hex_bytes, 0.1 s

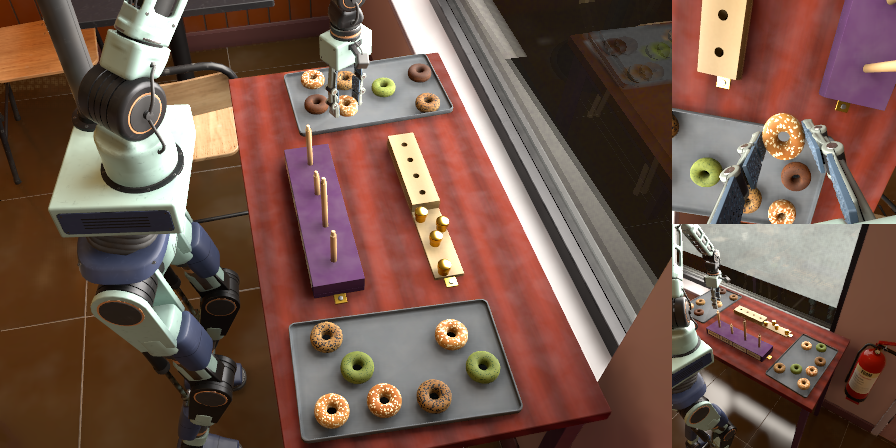R 11 1006 1204, 0 100 0, -78 0 -63, 51. Base. Camera 1113, -1 76 64, 100 1 0

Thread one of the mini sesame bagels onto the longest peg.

8B68CD793800800800A1E800800800
